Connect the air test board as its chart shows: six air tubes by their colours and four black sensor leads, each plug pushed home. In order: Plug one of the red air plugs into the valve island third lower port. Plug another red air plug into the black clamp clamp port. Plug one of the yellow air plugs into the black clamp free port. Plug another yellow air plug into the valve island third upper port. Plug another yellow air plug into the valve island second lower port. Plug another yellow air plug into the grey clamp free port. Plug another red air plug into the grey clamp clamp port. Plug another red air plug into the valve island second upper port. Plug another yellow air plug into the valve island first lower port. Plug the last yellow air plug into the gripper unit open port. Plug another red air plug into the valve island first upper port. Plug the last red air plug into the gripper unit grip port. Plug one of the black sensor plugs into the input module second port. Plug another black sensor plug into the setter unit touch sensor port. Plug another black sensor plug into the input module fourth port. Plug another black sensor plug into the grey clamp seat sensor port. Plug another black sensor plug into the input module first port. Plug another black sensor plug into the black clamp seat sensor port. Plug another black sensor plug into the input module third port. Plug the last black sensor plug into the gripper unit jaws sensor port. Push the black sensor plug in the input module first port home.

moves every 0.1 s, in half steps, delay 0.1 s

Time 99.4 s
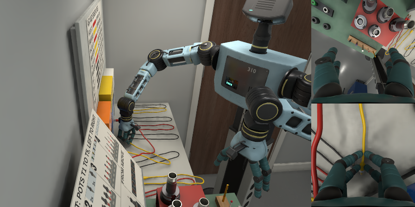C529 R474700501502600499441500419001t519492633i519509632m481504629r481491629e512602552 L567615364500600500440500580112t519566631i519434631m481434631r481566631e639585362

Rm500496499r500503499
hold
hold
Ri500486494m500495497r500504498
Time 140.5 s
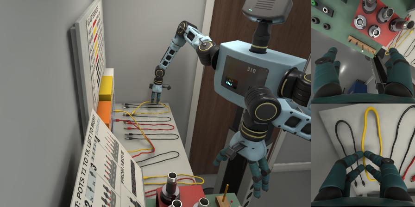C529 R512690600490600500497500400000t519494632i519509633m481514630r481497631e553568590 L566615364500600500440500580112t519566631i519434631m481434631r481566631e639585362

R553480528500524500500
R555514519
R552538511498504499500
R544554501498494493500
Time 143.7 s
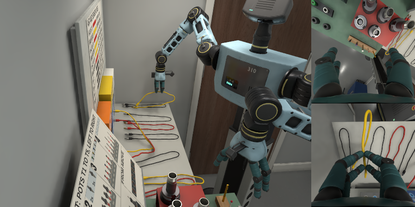C529 R516665587500600500513500401000t519494632i519509633m481514630r481497631e564550586 L567615364500600500440500580112t519566631i519434631m481434631r481566631e639585362

hold
hold
hold
hold
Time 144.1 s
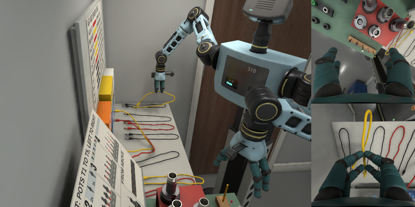C529 R516665587500600500513500401000t519494632i519509633m481514630r481497631e564550586 L567615364500600500440500580112t519566631i519434631m481434631r481566631e639585362

hold
hold
hold
hold
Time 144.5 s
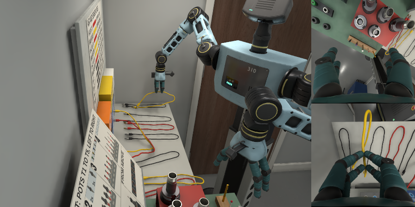C529 R516665588500600500513500401000t519494632i519509633m481514630r481497631e564550586 L567615364500600500440500580112t519566631i519434631m481434631r481566631e639585362

hold
hold
hold
hold
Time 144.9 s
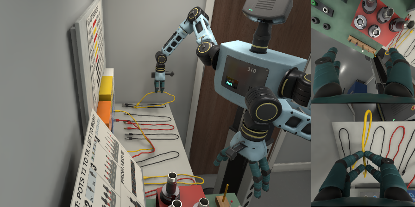C529 R516665588500600500513500401000t519494632i519509633m481514630r481497631e564550586 L567615364500600500440500580112t519566631i519434631m481434631r481566631e639585362

hold
hold
hold
hold
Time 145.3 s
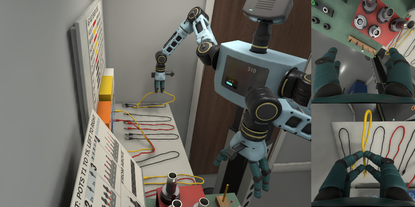C529 R516665588500600500513500401000t519494632i519509633m481514630r481497631e564550586 L567615364500600500440500580112t519566631i519434631m481434631r481566631e639585362

hold
R507530514500498500500
R512560526500496500500
R517580536499494502500
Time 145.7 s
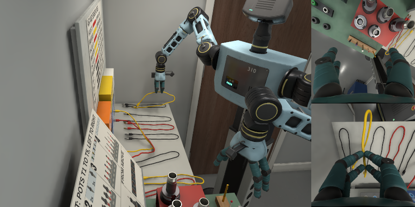C529 R517668589500600500513500401000t519494632i519509633m481514630r481497631e562553587 L567615364500600500440500580112t519566631i519434631m481434631r481566631e639585362

R518584537
R525584532502496501500
R533580523
R539576516
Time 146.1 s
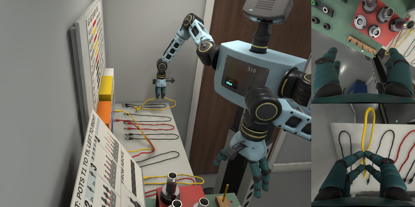C529 R519681594500600499515499401000t519494632i519509633m481514630r481497631e558560589 L567615364500600500440500580112t519566631i519434631m481434631r481566631e639585362

R543572511
R542570507
R539566505
R529560504
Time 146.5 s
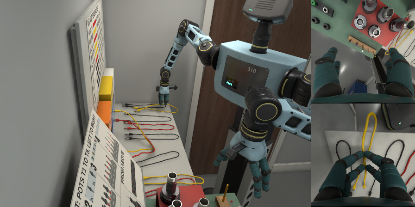C529 R526694596500600500516500401000t519494632i519509633m481514630r481497631e553568590 L567615364500600500440500580112t519566631i519434631m481434631r481566631e639585362

R516552503
R506534502
R502516501
hold
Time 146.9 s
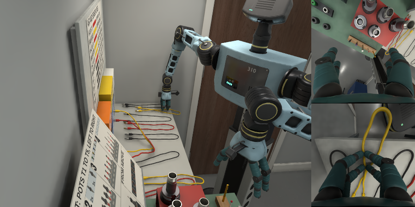C529 R529704596500600500516500401000t519494632i519509633m481514630r481497631e548575590 L567615364500600500440500580112t519566631i519434631m481434631r481566631e639585362

hold
hold
hold
Rt500512494i500480490m500487495r500513492
Rt500501497i500493495m500494498r500501497
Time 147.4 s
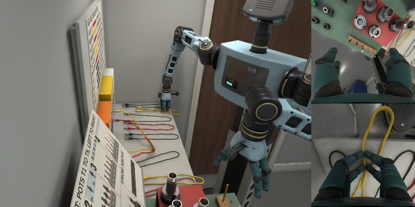C529 R529704597500600500516500401000t519494632i519510633m481514630r481497631e548576589 L567615364500600500440500580112t519566631i519434631m481434631r481566631e639585362

Rt500491499i500504498m500502501r500489500
Rt500489499i500508498m500504501r500486500
Rt500488501i500509500m500506502r500486501
Rt500494500i500506500m500504501r500492500
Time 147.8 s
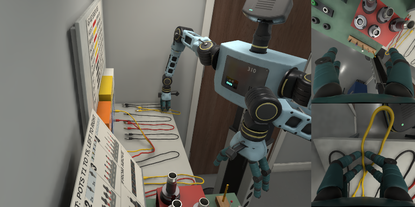C529 R529704597500600500516500401014t519484631i519515631m481516631r481485631e548576589 L567615364500600500440500580112t519566631i519434631m481434631r481566631e639585362

Rt500498500r500497500
Rt500501500
Rr500501500
Rt500499500i500501500m500501500r500500501
R503486500t500499500
R503466500t500497500i500503500m500503500r500498500
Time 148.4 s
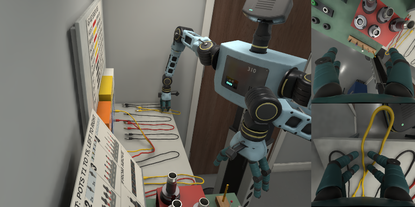C529 R529704596500600500516500401019t519482631i519518631m481517631r481482631e548576589 L567615364500600500440500580112t519566631i519434631m481434631r481566631e639585362

R503448500m500503500r500497500
R503436500
R503446500
hold
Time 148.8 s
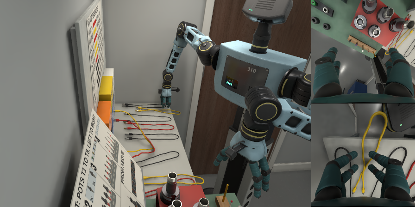C529 R529696597500600500516500401024t519480631i519520631m481520631r481480631e552569590 L567615364500600500440500580112t519566631i519434631m481434631r481566631e639585362

hold
hold
R500498500
hold
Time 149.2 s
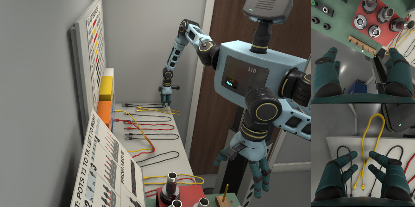C529 R529693597500600500516500401024t519480631i519520631m481520631r481479631e554566590 L567615364500600500440500580112t519566631i519434631m481434631r481566631e639585362

hold
R496450499
R486402498
R469372496
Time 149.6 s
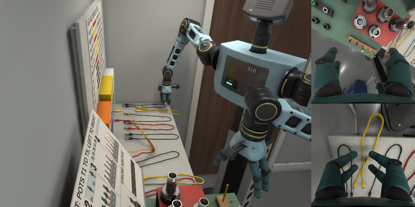C529 R528686596500600500516500401024t519480631i519520631m481521631r481479631e558561590 L566615364500600500440500580112t519566631i519434631m481434631r481566631e639585362

R450372493498500499500
R418400487
R390434486500502497500
R371478483500502497500
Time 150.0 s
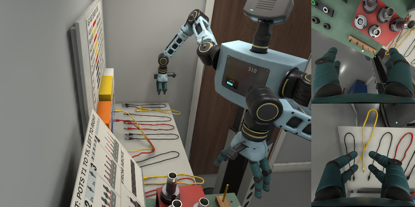C529 R518669595501600500516500401025t519480631i519520631m481521631r481479631e564554588 L567615364500600500440500580112t519566631i519434631m481434631r481566631e639585362

R371512483
R391546485498502499500
R418570487
R450586491
